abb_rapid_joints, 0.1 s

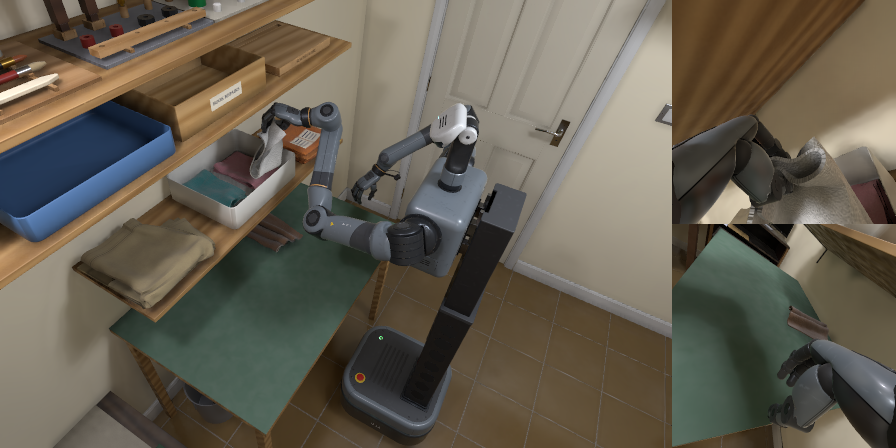R joints 24 93 -62 111 119 -22 -58, 428 -364 95, 1 0 -100, 59 81 0, 36, tips 17 20 124, 26 73 124, 6 73 125, -15 73 121. L joints 68 8 -40 84 -21 -97 63, 683 -12 571, 62 23 -75, -70 -27 -66, 5, tips 9 -26 123, 23 -45 123, 6 -50 126, -13 -50 122. Torso joints 747. Base. Camera -58 998 1365, 29 -64 -71, -88 -47 7
T_ROB_R: MoveAbsJ [24.2,93.0,-62.2,111.0,118.7,-22.4,-58.3], vmax, fine, tool0;
T_ROB_R: g_MoveTo 36.1;
T_ROB_R: Set_thumb [17.0,20.4,123.6];
T_ROB_R: Set_index [25.9,73.1,124.3];
T_ROB_R: Set_middle [5.6,72.7,124.5];
T_ROB_R: Set_ring [-14.9,73.0,121.2];
T_ROB_L: MoveAbsJ [68.5,8.2,-40.2,83.9,-21.0,-97.0,62.6], vmax, fine, tool0;
T_ROB_L: g_MoveTo 4.7;
T_ROB_L: Set_thumb [9.2,-26.4,122.5];
T_ROB_L: Set_index [23.3,-45.5,123.2];
T_ROB_L: Set_middle [5.6,-49.6,125.6];
T_ROB_L: Set_ring [-12.8,-49.7,121.6];
Set_torso [746.7];
Set_base [0.0,0.0,0.0];

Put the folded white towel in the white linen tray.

T_ROB_R: g_MoveTo 36.3;
T_ROB_R: Set_thumb [17.0,19.8,123.9];
T_ROB_R: Set_index [26.2,73.7,124.3];
T_ROB_R: Set_middle [5.6,73.3,124.5];
T_ROB_R: Set_ring [-15.4,73.0,121.1];
T_ROB_L: MoveAbsJ [68.5,8.2,-40.2,83.8,-21.0,-97.2,62.6], vmax, fine, tool0;
T_ROB_L: g_MoveTo 0.0;
T_ROB_L: Set_thumb [20.3,-59.6,110.5];
T_ROB_L: Set_index [22.4,-29.4,114.7];
T_ROB_L: Set_middle [5.6,-37.3,118.6];
T_ROB_L: Set_ring [-12.1,-47.4,120.5];
